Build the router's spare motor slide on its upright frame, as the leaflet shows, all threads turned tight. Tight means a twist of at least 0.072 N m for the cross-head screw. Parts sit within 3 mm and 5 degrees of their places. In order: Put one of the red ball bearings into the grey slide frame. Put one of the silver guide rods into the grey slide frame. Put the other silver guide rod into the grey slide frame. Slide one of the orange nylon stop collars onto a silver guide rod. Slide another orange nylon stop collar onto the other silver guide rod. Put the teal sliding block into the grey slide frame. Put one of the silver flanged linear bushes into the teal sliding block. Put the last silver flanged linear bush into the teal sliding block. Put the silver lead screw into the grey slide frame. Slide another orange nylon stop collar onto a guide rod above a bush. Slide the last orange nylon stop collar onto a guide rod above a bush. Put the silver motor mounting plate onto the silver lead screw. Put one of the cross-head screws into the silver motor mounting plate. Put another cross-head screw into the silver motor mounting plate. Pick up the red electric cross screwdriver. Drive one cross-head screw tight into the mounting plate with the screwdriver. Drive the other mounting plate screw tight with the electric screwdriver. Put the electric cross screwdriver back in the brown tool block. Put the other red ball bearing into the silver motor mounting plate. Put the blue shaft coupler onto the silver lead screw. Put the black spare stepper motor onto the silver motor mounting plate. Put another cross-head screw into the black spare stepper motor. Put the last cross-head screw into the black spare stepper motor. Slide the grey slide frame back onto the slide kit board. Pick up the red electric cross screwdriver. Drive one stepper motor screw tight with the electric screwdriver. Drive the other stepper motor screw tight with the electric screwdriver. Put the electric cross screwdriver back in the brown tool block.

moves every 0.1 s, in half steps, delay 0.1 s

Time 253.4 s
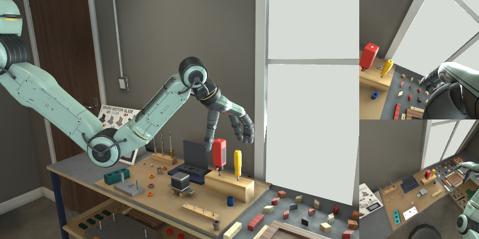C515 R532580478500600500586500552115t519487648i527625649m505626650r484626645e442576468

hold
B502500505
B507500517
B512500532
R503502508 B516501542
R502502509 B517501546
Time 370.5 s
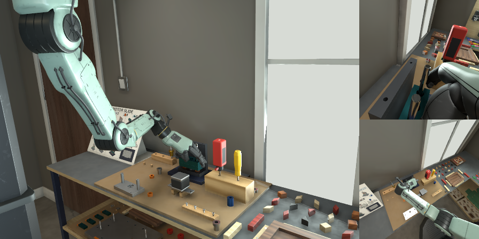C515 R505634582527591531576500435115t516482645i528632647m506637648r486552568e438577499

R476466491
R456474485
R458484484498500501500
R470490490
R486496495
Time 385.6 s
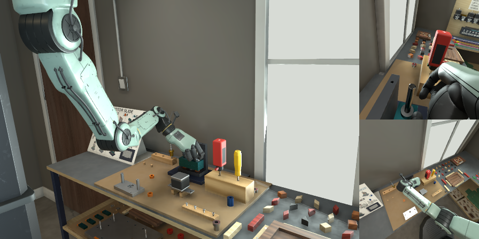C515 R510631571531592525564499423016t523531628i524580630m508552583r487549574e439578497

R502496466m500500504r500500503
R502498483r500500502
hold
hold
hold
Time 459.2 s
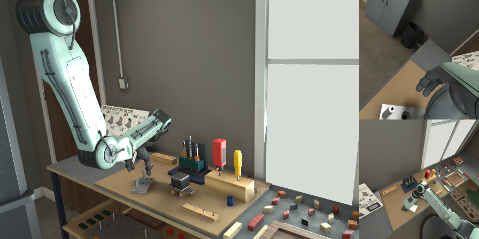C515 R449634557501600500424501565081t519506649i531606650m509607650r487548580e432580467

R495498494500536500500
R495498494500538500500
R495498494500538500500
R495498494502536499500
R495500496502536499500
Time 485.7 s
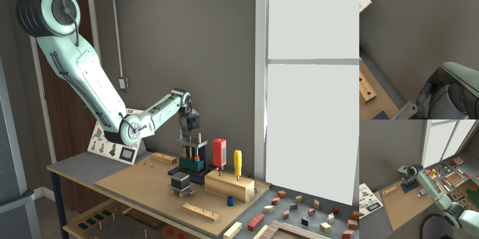C515 R504612598503599511534488593000t523545628i525564630m508552582r486549573e450569491

Rt500504501
Rt499505500
Rt500502499i501497499
R500496500t500500499i500499499
R500490500t500495499i499504499
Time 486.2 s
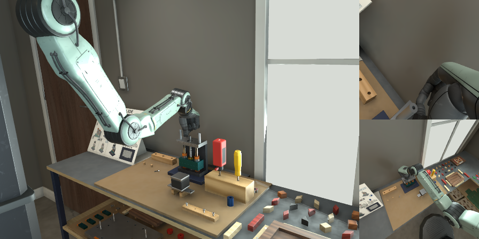C515 R504612598503599511534488593000t522548629i525563631m508552589r486548580e450569491

R500480500t500491501i498510500
R500470500t500491500i499511500
R496462495
R492458489
R485468466
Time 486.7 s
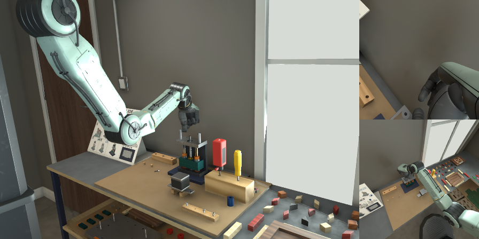C515 R504605597503599512534488593006t522538629i524575631m508553589r486548580e450569491

R478484434t500499500
R479500410
R489512400498498501500
R497520397
R499522400496500501500
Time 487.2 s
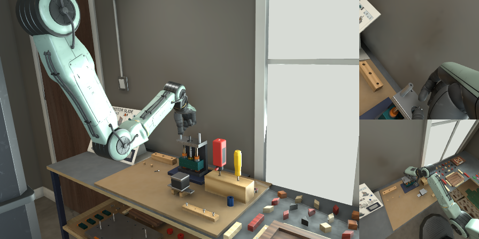C515 R500603573503599512533488594008t522537629i524575631m508553589r486548580e442577473

R499526400
R499530400
R499538403
R500546407
R502556413
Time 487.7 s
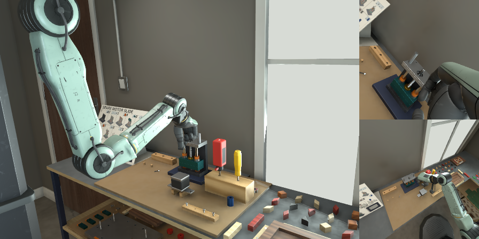C515 R499612547503599511533489594008t522537629i524575631m508553589r486548580e430582456

R501562419497500500500
R499566420
R498564421
R499564420
R499564420497500500500
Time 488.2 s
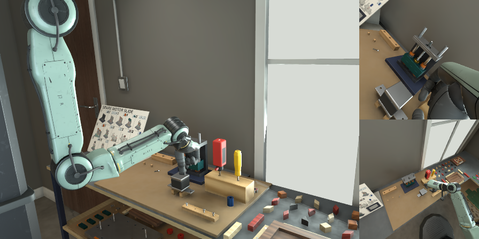C515 R500630524503599510533489594008t522537629i524575631m508553589r486548580e418583446

R498568428
R500572440
R500564460
R499546483
R500528497
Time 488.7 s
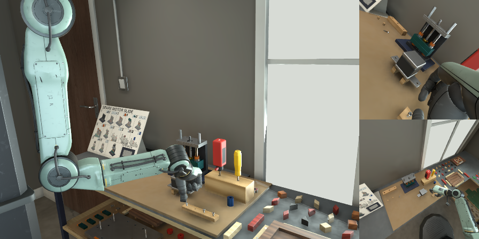C515 R499646511503599510533490594008t522537629i524575631m508553589r486548580e413582445

hold
hold
hold
hold
R500514500
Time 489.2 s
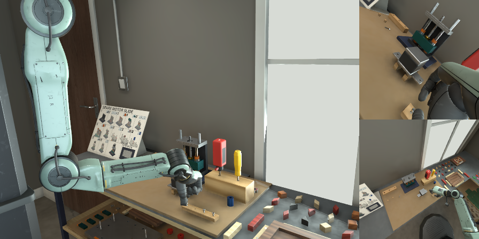C515 R500648510503600509533491594008t522537629i524575631m508553589r486548580e413582445

R500528500498500501500
R498528501
R500520500
R500512500
hold
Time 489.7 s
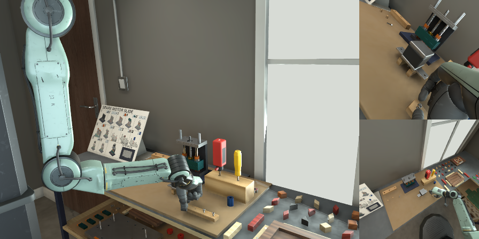C515 R499654510502600508533491594008t522537628i524575631m508553589r486548580e414582445

hold
Rt500503500i500496500
Rt500504501i500495500
Ri500495500
Rt500503501i500495500
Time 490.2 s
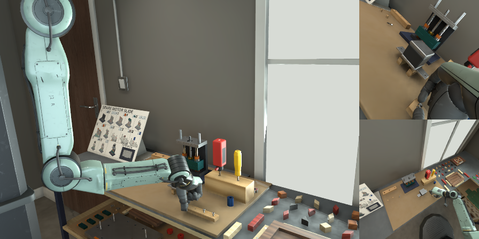C515 R499654510502600508533491594003t522540628i524571631m508553589r486548580e414582445

Rt500502500i500495500
Rt501503500i501495500
Rt500499500i500499500
Rt500501499i500498498m500500499r500500499
Rt500502499i500497498m500499496r500500496
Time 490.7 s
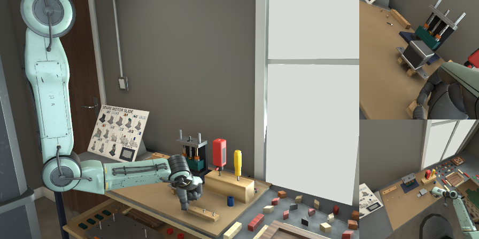C515 R499654511502600508533491594000t522542628i525567631m508553589r486548579e414582445

Rt501503499i501496498
Rm500500496r500500496
Rm500500496r500500497
Rm500500496r500500497
Rm500500496r500501497
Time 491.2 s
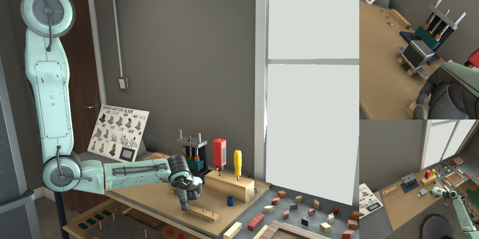C515 R499654510502600508533491594000t522542628i525566630m508552582r487549573e414582445

hold
R500498500m500501498r500501498
R500492500
R500484500
R500474500
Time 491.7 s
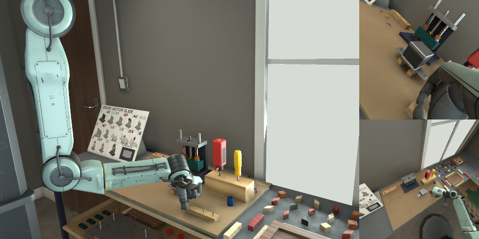C515 R499653510502600508533491594000t522542628i525566630m508553579r486550570e414582445

R501450502
R500420503
R500406520500498500500
R499412546
R502422569500498500500
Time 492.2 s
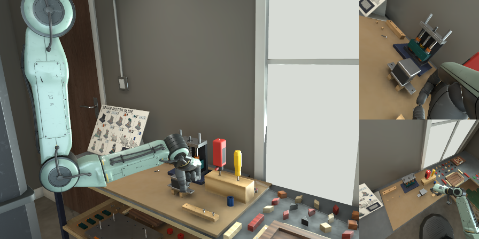C515 R499632515503600508532491594000t522542628i525566630m508553579r486550570e415582445

R505432582502496499500
R502438589
R502438589
R502440589501498502500
R501442590503496500500
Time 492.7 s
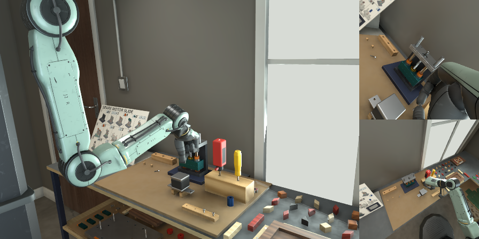C515 R500616537504600508531491595000t522542628i525566630m508553579r486550570e425583451

R501448594
R502458599502498499500
R502470602502496499500
R503482603
R503488606503498500500
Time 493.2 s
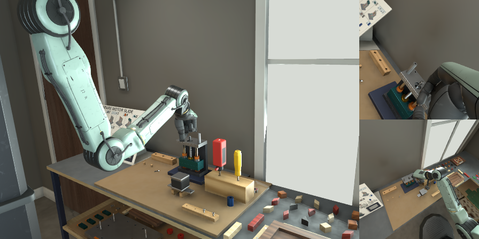C515 R500604564504600509528490596000t522542628i525566630m508553579r486550570e439579467

R503490606503498500500
R505494606
R509502604502498499500
R514518585
R520536553503498498500
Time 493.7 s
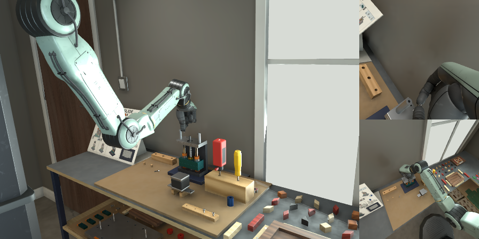C515 R501603594503600509526491596000t522542628i525566630m508553579r486550570e449571487

R515538524t501504499i500498500r500501500
R508524504
R503510498
hold
hold
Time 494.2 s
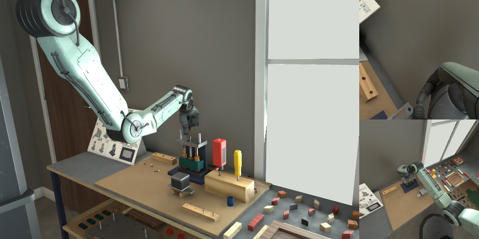C515 R504610598504599510525489596000t523543628i525566631m508553579r486551570e451568492

hold
R500504497506500501500
R498508494508500501500
R498508494
R499506498
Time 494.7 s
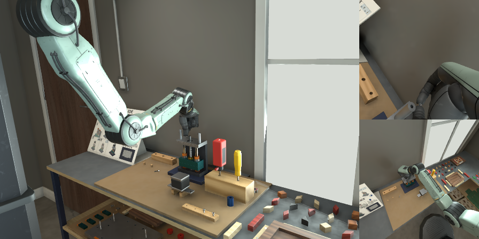C515 R504611598503599514525486596000t523543628i525566631m508553579r486551570e451569490

R501504502
R501506502
hold
Rt500502499i501496498
hold
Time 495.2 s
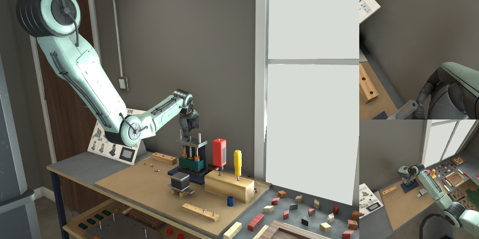C515 R504612598503599514525486596000t523543628i525566631m508553579r486551570e451569490

hold
R498494501
R498490501
R498492501
hold
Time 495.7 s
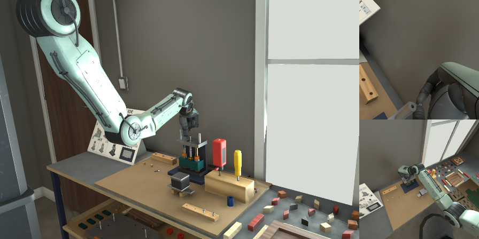C515 R504611598503599514525486596000t522542628i525566631m508553579r486551570e450569490

hold
hold
R500498500502500503500
R502498499508500507500
R502502499
R500504497
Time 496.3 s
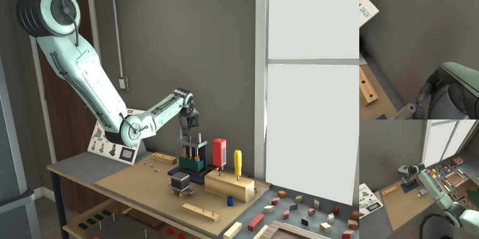C515 R504610599501599516526484595000t522542628i525566631m508553579r486551570e451569489

R500504500
R500506500
hold
hold
hold
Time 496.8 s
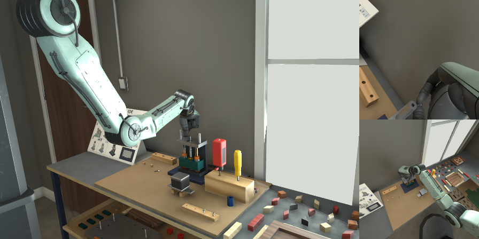C515 R504612598500599517526483595000t522542628i525566631m508553579r486551570e451569489

R500504500
R502508499
R502506499
hold
hold
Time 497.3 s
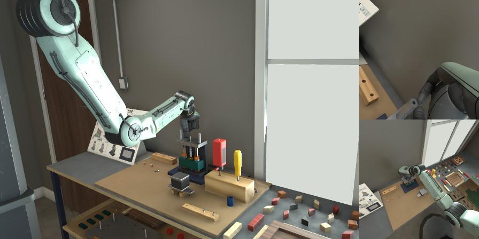C515 R504613598500599517526483595000t522542628i525566631m508553579r486551570e451570489

Rt500501499i500499499
Rt500501500i500499500
Rt500499500i500501500
hold
Rt500499500i500501500
Rt500499500i500502500
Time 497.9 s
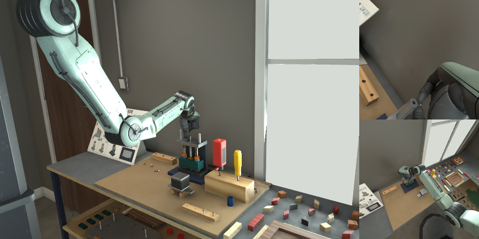C515 R504613598500599517526483595000t522541629i525567631m508553579r486551570e451570489

Rt500495500i499506500m500500501
Rt500496500i499506499m500499505r500499504
Rt500498500m500500507r500499506
Rt500501500m500500507r500499506
Rt500502500r500499505
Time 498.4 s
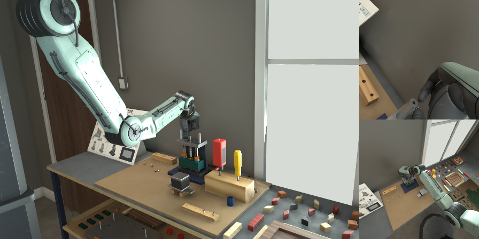C515 R504613598500599517526483595007t522537629i524573631m508552584r487550574e451570489

Rm499500503
Rr500499502
Rm500500501
hold
R500498500t500498500i499502500
R500492500
R496474488500502500500i500501500
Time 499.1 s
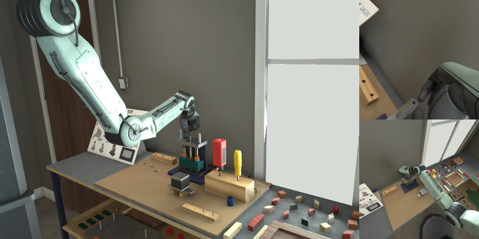C515 R504612598500599517526483595007t522538629i524575631m508552589r487548579e451569489

R490454467498506501500
R487456440497508500500
R487476414497510500500
R489494400497510500500
R491502396496510501500
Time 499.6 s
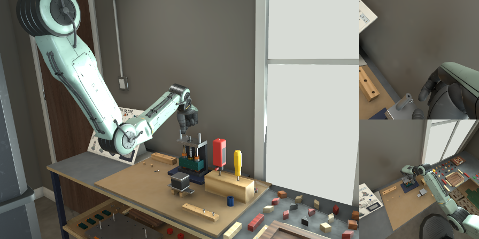C515 R502604586502599516531484594008t522537629i524576631m508552589r487548579e446574480

R493504395496510501500
R493504395496510501500
R490504394496510501500
R490504394496508501500
R493508395496508501500
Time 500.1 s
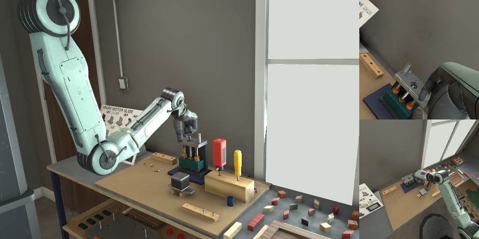C515 R499604554503599514541486590008t522537629i524575631m508552589r487548579e431582457

R498514398496510501500
R506528402496512501500
R515544408496512501500
R523558415496510501500
R530568424496510501500
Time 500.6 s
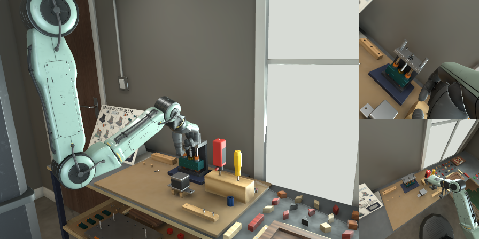C515 R500610530504599512549487586008t522537629i524575631m508552589r487548579e420583447

R532572430496510501500
R532570430497510500500
R532570430496510498500
R532572430496510498500
R532572436497510500500
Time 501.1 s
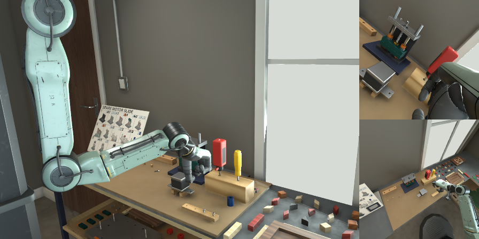C515 R509629509505599510557490582008t522537629i524575631m508552589r487548579e414582445

R526574445497510500500
R518566464496510498500
R506550485
R500528497497504500500
R500510500
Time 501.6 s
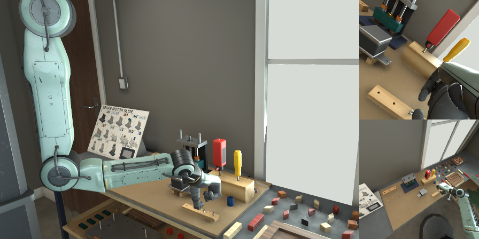C515 R515647497505600508563491577008t522537629i524575631m508552589r487548579e414582446

hold
hold
R498514501
R497528500
R497528500
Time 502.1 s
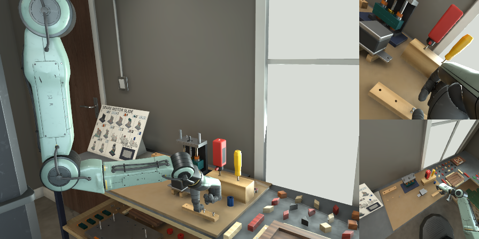C515 R515651497505600507564492577008t522537629i524575631m508552589r487548579e414582446

R500520500
R500510500
hold
hold
hold
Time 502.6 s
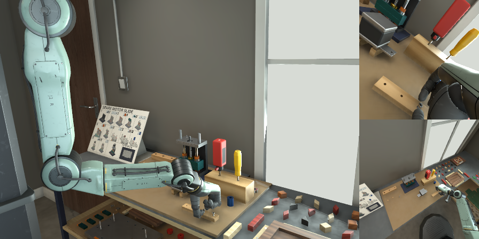C515 R514654497505600507564491577008t522537629i524575631m508552589r487548579e414582446

Rt500504500i500496500
Rt500505500i500495500
Ri500495500
Rt500503500i500495500
Ri501495500
Rt500503500i501495500
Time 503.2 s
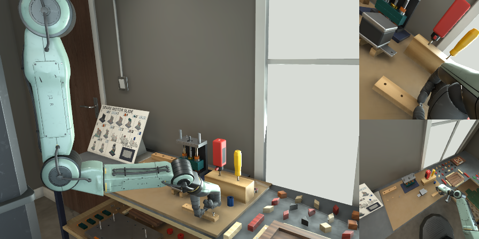C515 R514654497505600507564491577000t522542629i524569631m508552589r487548579e414582446

Rt500499500i500499500
R500502500t500501499i500498498m500500499r500500499
Rt501502498m500500496r500500496
Rt501504498i501496498
Rm500500496r500500496
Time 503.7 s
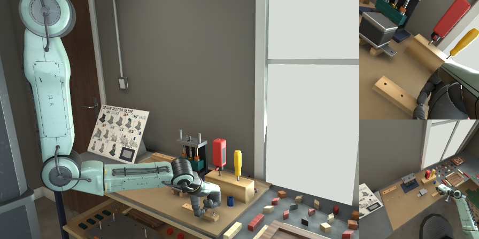C515 R514654497505600507564492577000t522543628i525566630m508553586r487548576e414582446

Rt500503499m500500496r500500497
Rm500500496r500500497
Rm500500496r500501497
hold
R500498500
